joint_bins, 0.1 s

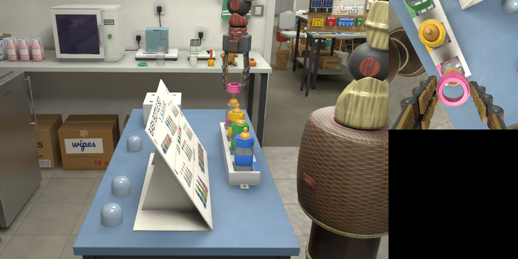R joints 46 -7 31 110 0 46 -95, 330 -313 206, 0 0 -100, 75 -67 1, 54. Torso joints 249. Base. Camera 924 867 578, -32 -86 -39, -94 35 1

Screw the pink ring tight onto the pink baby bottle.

128 130 130 128 128 124 128 80 128 128 128 128
